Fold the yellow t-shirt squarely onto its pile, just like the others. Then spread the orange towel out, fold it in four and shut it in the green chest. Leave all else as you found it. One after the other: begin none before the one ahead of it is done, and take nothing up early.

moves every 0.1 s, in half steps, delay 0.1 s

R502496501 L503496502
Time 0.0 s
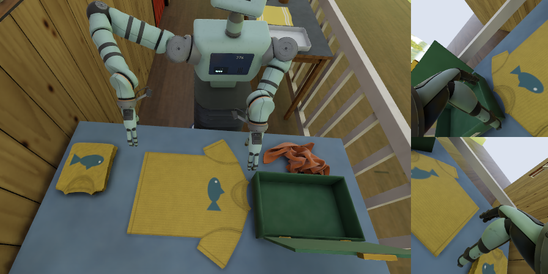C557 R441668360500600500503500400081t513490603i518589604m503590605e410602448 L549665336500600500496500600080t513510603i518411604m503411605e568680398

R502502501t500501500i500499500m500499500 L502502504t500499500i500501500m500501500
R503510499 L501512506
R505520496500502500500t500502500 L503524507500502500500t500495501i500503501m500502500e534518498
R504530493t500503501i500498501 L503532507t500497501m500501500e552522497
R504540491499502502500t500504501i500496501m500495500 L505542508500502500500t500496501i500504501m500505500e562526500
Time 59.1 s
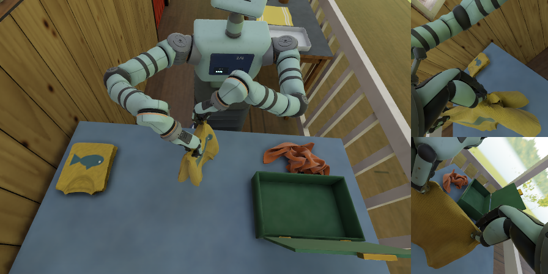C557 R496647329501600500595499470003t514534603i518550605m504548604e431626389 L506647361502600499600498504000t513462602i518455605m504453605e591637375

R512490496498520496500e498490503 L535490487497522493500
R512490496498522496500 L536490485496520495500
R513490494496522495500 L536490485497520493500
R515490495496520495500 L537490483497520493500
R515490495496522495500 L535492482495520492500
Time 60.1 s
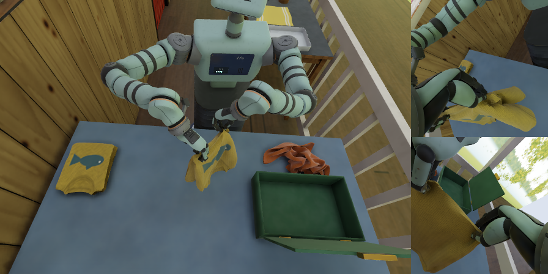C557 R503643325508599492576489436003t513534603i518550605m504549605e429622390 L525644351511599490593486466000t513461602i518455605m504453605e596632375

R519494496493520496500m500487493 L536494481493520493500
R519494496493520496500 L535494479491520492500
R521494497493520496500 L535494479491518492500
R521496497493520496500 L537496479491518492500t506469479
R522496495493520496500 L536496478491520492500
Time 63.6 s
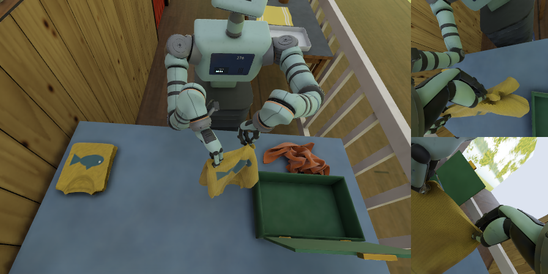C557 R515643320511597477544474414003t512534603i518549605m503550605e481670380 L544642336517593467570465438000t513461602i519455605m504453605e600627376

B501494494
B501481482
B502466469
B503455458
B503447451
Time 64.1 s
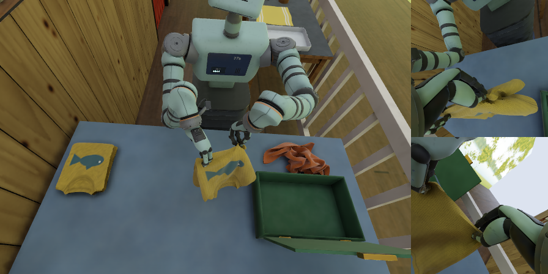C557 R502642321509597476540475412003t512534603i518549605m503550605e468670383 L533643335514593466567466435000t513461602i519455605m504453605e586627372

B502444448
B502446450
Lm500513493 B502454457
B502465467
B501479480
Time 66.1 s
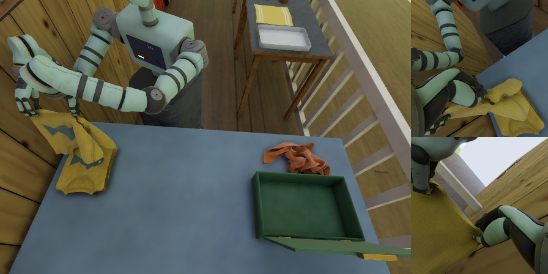C557 R362643364497597474494474404003t510534603i518549605m503551605e363669433 L395643362497593463529465411000t511459601i518455605m501455604e463627368

hold
hold
hold
hold
hold
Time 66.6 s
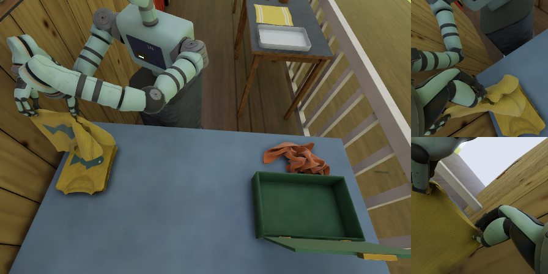C557 R361643364497597474493474404003t510534603i518549605m503551605e363670433 L395643362497593463529465411000t511459601i518455605m501455604e463627368

hold
hold
hold
hold
hold
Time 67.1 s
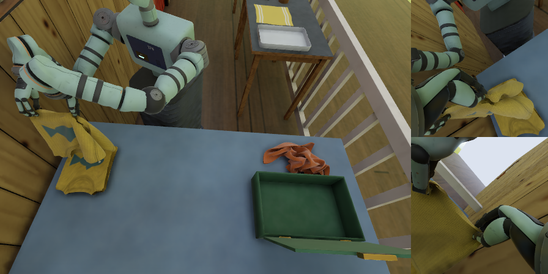C557 R362643364497597474494474404003t510534603i518549605m503551605e363669433 L395643362497593463529465411000t511459601i518455605m501455604e463627368

hold
hold
hold
hold
hold
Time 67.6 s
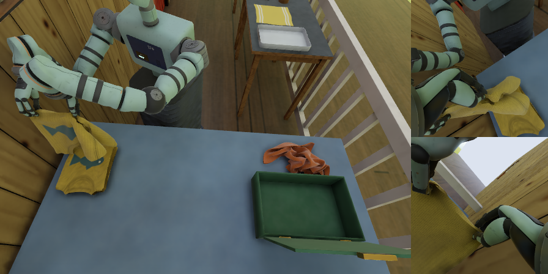C557 R362643364497597474494474404003t510534603i518549605m503551605e363669433 L395643362497593463529465411000t511459601i518455605m501455604e463627368

hold
hold
hold
hold
hold
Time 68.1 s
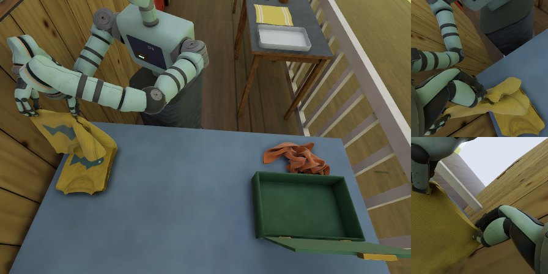C557 R362643364497597474494474404003t510535603i518549605m503551605e363669433 L395643362497593463529465411000t511459601i518455605m501455604e463627368

hold
hold
hold
hold
hold
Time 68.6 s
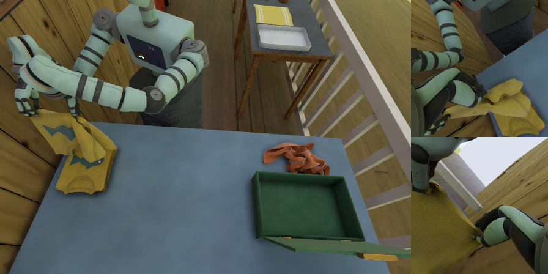C557 R362643364497597474494474404003t510535603i518549605m503551605e363669433 L395643362497593463529465411000t511459601i518455605m501455604e463627368

hold
hold
hold
R502496497 L502496497497500501500
R500496488497500501500e485494505 L502498489494500501500
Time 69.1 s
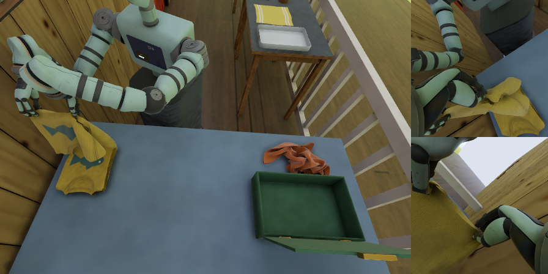C557 R362643364497597474494474404003t510535603i518549605m503551605e363669433 L395643362497593463529465411000t511459601i518455605m501455604e463627368

R500496481496500500500e476490508 L501498479493498500500
R498498473496500500500e483490504 L500498474490498501500
R498498466493498500500 L499498468487498501500
R499496461492498502500 L500498462484498502500
R501496458492500502500 L503496459484498502500
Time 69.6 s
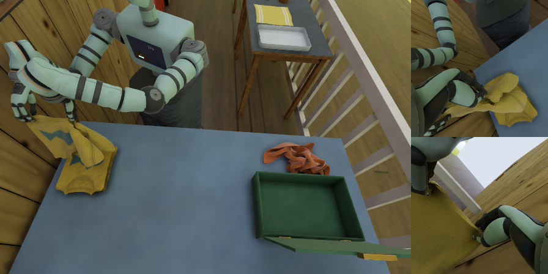C557 R361643357498596471494471405003t510535603i518549605m503551606e360667433 L395643355497590456530458414000t511459601i518455605m501454604e462627368

R501498458491500499500 L503498459484498502500
R500498460491500499500 L502498461483498501500
R499496461490500501500 L499498461483498501500
R499496461490500501500 L499498464484498502500
R499498461491498499500 L499498464484498502500
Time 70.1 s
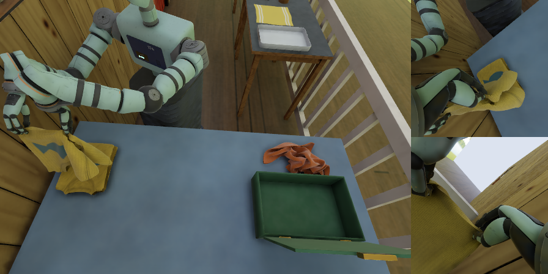C557 R361643345497593464495464407003t510535603i518549605m503551606e361664431 L394643343497582443532447422000t511459601i518455605m501454604e460627369

R499498461493498500500 L500500462483500504500
R499498461492500502500 L501500465483500504500
R499498464490502501500m501484492 L503500466484498502500
R500498467490500501500 L502500468486498503500
R500500467492500502500 L502500468486498503500
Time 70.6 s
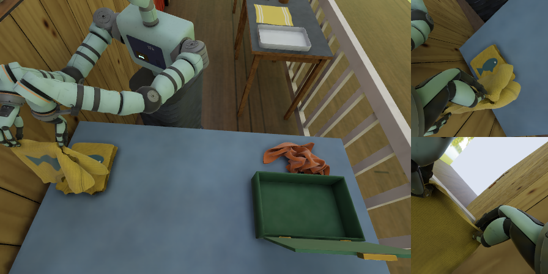C557 R360643333497591458495458409003t510535603i518549605m504551606e362660429 L393644332497574432534437430000t511459601i518455605m501454604e459628370

R499502468493500500500 L502500468484498502500
R501502469491500499500 L501502469487500501500
R501502469492500502500 L500504471487500501500
R500504471493500500500 L501504472486498503500
R501506472493500500500 L503506473486500503500
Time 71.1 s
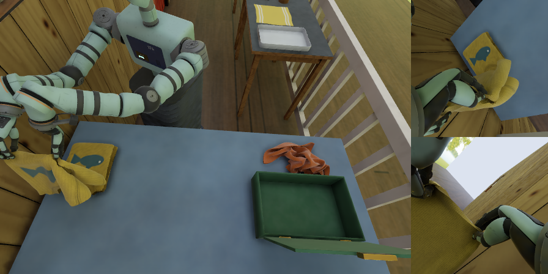C557 R359645323497588452496452413003t511535603i518549605m505551606e364657427 L393645322496565424536430438000t511459601i518455605m501454604e458629370

R501506472493500500500e496478495 L503508473487500501500
R499506476493500500500e495478497 L502508475487498501500
R498506477493500500500 L501506477489500502500
R500506478493500500500 L502506478489500502500
R500506481493500500500 L503508481490500501500
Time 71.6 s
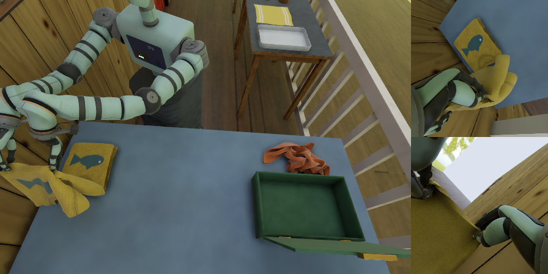C557 R359647315497585447496447416003t511535603i518549605m505551606e365652425 L392647313496556417537424447000t511459601i518455605m501454604e459630370

R501504484494500501500 L503506485492500502500
R501502491 L501502491493500503500
R500500496497502501500 L503500495
L503498499497500501500
hold
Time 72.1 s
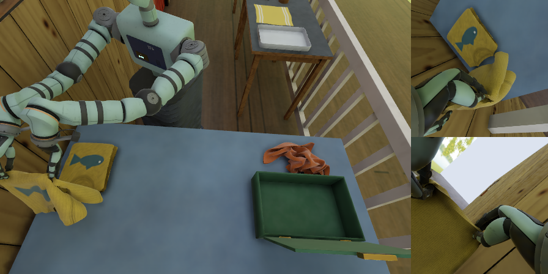C557 R359649310497582443496443418003t511535603i518549605m505551606e367650423 L392649308495550414538421452000t511459601i518455605m501454604e459631370

hold
hold
hold
hold
R500496507 L503496507
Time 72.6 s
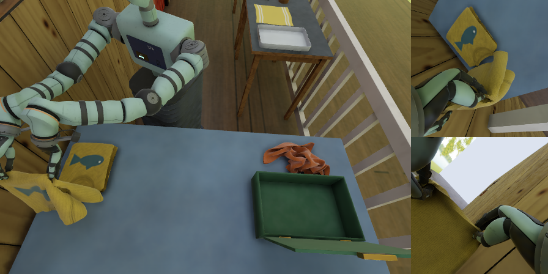C557 R359649310496582443496443418003t511535603i518549605m505551606e367650423 L392649308495550413538421452000t511459601i518455605m501454604e459631370

hold
L503496507
hold
hold
hold
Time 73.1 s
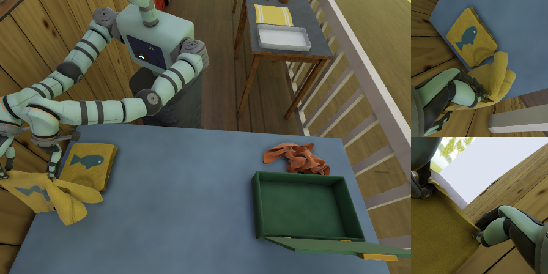C557 R359649310496582443496443418003t511535603i518549605m505551606e367650423 L392649309495550413538421452000t511459601i518455605m501454604e459631370

hold
R503502507 L504502505503500499500
R505508508500498500500 L505508508
R505516510 L505514510504500500500
R504520512503500499500 L507518512507498500500
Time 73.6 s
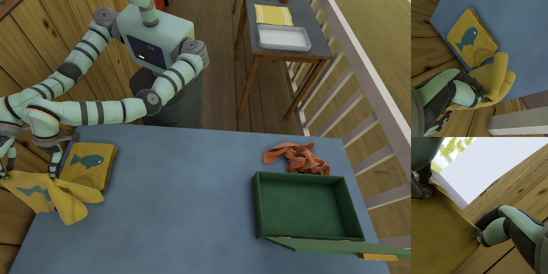C557 R359650310497582443496443418003t511535603i518549605m505551606e366651424 L392651309495551414538422451000t511459601i518455605m501454604e459632370

R505524515504500498500 L507524514510498499500
R504528519503500499500 L507526519510500499500
R503526525504500500500 L505526525510502499500
R503524528 L504524527511502498500
R504522531504498500500 L505522529511500498500
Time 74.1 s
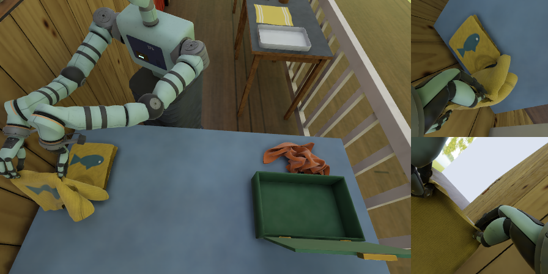C557 R360658314497584446496446416003t511535603i518549605m505551606e365659427 L393658313496558419538426445000t511459601i518455605m501454604e461637369

R503520533506498499500 L504520534508500498500
R502520534506500499500 L504518534508502498500
R502518534 L504518534509502497500
R503518533503500499500 L504518534509502497500
R503518533506500499500 L503518533510502499500
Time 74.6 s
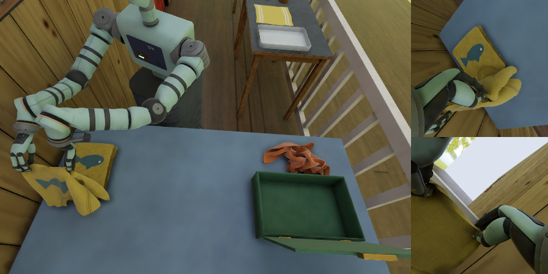C557 R360664322497586449496449414003t511535603i518549605m505551606e363669432 L394664320496565424536430438000t511459601i518455605m501455604e462642369

R503520533 L503518533510500499500
R502520530504500500500 L506520532510500499500
R502520530504500500500 L504520531509502497500
R503520533504500500500 L504520531509502497500
R501522532 L504522531510502499500
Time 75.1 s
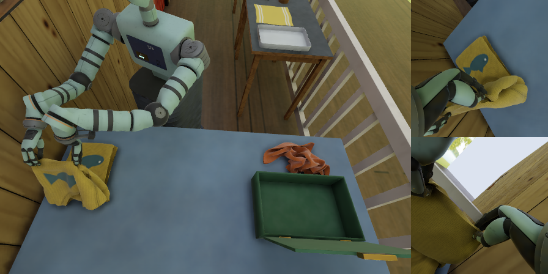C557 R361671331497588453496453412003t511535603i518549605m505551606e362676438 L394671330497572431533435431000t511459601i518455605m501455604e464647369

R502522530503500499500 L504520531510502499500
R504520531506500499500 L504520531511502498500i497525485
R502520530 L505520529510500499500
R502518527503500499500 L504516527507500500500
R502516523503500499500 L504514524508500498500
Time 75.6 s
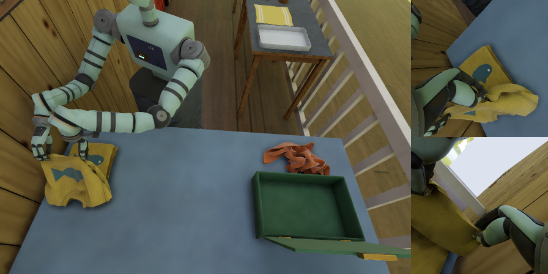C557 R361678339498590456495456411003t511535603i518549605m505551606e362683445 L394678338497578438531441425000t511459601i518455605m501455604e465652369

R503510518503498499500 L503510518
R501506513 L502506511503502499500
L503500507
R501498503 L502498504
hold
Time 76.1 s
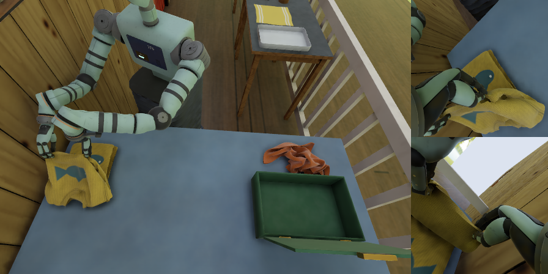C557 R361681343498590457496457410003t511535603i518549605m505551606e361686448 L395681342497581441530444423000t511459601i518456605m501455604e465654370

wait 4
L502496501
hold
hold
L503496502
hold
R502496501e518504490
Re539512484
Re549514484
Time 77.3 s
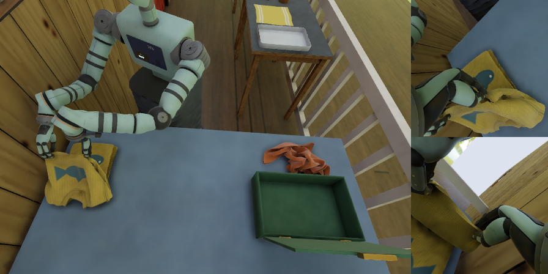C557 R361681343499590457496457410003t511535603i518549605m505551606e363687447 L394681341497581441530444423000t511459601i518456605m501455604e465654370

Re536508488
hold
hold
hold
R501500506502502501500 L501500506503500499500
